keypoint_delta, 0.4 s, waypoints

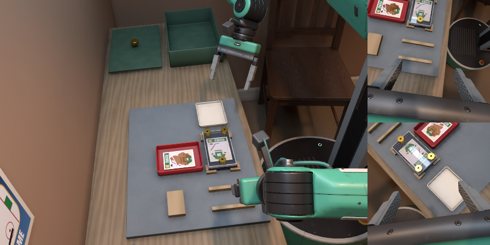R 98 643 814, -29 83 -48, -86 -1 50, 100. L 121 626 429, -6 79 61, 100 1 9, 90. Camera 1603, -4 70 71, 100 6 0

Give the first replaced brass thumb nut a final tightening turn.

R501499506505498498500498489 L500500500
